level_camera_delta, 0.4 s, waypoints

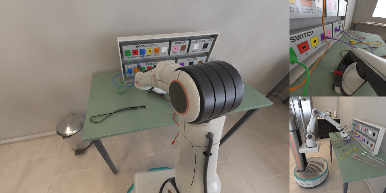R 75 583 676, -15 87 47, 95 0 32, 4, tips 24 49 155, 25 86 157, 9 61 105, -14 57 94, -31 56 84. Base. Camera 583, 0 70 72, 100 0 0

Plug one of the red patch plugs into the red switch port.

R500500500500500500496t500505499i501491499m500500500l501500500 B500500500
